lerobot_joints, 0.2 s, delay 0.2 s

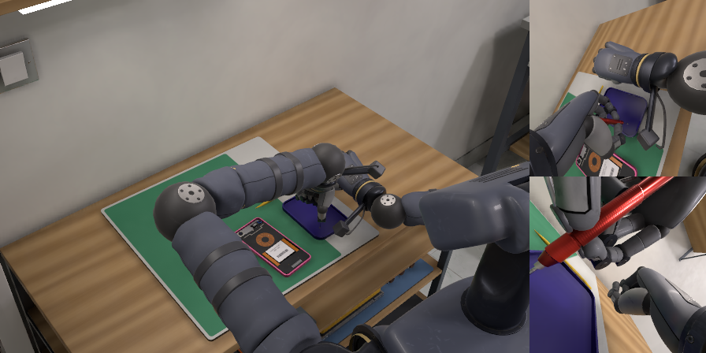R joints 68 38 -92 100 -23 -56 86, 680 -109 835, 77 -5 -64, 62 31 72, 0, tips 35 65 102, 21 42 64, 5 40 64, -10 38 59, -22 38 55. L joints 102 17 -105 96 75 -64 64, 539 -26 850, -15 6 -99, -92 35 16, 0, tips 17 -36 106, 19 -57 108, 6 -45 63, -10 -43 56, -22 -42 51. Torso joints 560. Base. Camera -283 470 1796, 69 -31 -66, -39 -92 2
{"right_j1.pos": 67.7, "right_j2.pos": 37.9, "right_j3.pos": -91.5, "right_j4.pos": 100.4, "right_j5.pos": -23.1, "right_j6.pos": -56.2, "right_j7.pos": 85.7, "right_grip.pos": 0, "right_thumb_x.pos": 34.8, "right_thumb_y.pos": 65.2, "right_thumb_z.pos": 101.9, "right_index_x.pos": 20.7, "right_index_y.pos": 41.7, "right_index_z.pos": 63.9, "right_middle_x.pos": 5.4, "right_middle_y.pos": 40.0, "right_middle_z.pos": 64.2, "right_ring_x.pos": -9.9, "right_ring_y.pos": 38.0, "right_ring_z.pos": 59.0, "right_little_x.pos": -22.1, "right_little_y.pos": 37.8, "right_little_z.pos": 54.9, "left_j1.pos": 101.7, "left_j2.pos": 17.1, "left_j3.pos": -104.6, "left_j4.pos": 95.9, "left_j5.pos": 74.6, "left_j6.pos": -64.1, "left_j7.pos": 64.0, "left_grip.pos": 0, "left_thumb_x.pos": 17.2, "left_thumb_y.pos": -36.3, "left_thumb_z.pos": 106.2, "left_index_x.pos": 18.8, "left_index_y.pos": -57.1, "left_index_z.pos": 107.7, "left_middle_x.pos": 6.2, "left_middle_y.pos": -45.4, "left_middle_z.pos": 63.1, "left_ring_x.pos": -9.9, "left_ring_y.pos": -42.8, "left_ring_z.pos": 56.4, "left_little_x.pos": -21.6, "left_little_y.pos": -41.5, "left_little_z.pos": 51.3, "t1.pos": 560.3, "forward.pos": 0.0, "left.pos": 0.0, "turn_left.pos": 0.0}

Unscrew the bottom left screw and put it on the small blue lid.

{"right_j1.pos": 67.7, "right_j2.pos": 37.9, "right_j3.pos": -91.5, "right_j4.pos": 100.4, "right_j5.pos": -23.1, "right_j6.pos": -56.2, "right_j7.pos": 85.7, "right_grip.pos": 0, "right_thumb_x.pos": 34.3, "right_thumb_y.pos": 65.5, "right_thumb_z.pos": 101.7, "right_index_x.pos": 20.6, "right_index_y.pos": 41.7, "right_index_z.pos": 64.5, "right_middle_x.pos": 5.4, "right_middle_y.pos": 39.7, "right_middle_z.pos": 64.3, "right_ring_x.pos": -9.9, "right_ring_y.pos": 38.0, "right_ring_z.pos": 58.9, "right_little_x.pos": -21.8, "right_little_y.pos": 37.4, "right_little_z.pos": 55.0, "left_j1.pos": 101.0, "left_j2.pos": 17.0, "left_j3.pos": -104.8, "left_j4.pos": 94.7, "left_j5.pos": 74.4, "left_j6.pos": -63.5, "left_j7.pos": 63.1, "left_grip.pos": 0, "left_thumb_x.pos": 17.3, "left_thumb_y.pos": -41.6, "left_thumb_z.pos": 103.2, "left_index_x.pos": 19.5, "left_index_y.pos": -53.0, "left_index_z.pos": 105.6, "left_middle_x.pos": 6.2, "left_middle_y.pos": -45.4, "left_middle_z.pos": 63.4, "left_ring_x.pos": -10.0, "left_ring_y.pos": -42.9, "left_ring_z.pos": 56.5, "left_little_x.pos": -21.3, "left_little_y.pos": -41.6, "left_little_z.pos": 51.4, "t1.pos": 560.3, "forward.pos": 0.0, "left.pos": 0.0, "turn_left.pos": 0.0}
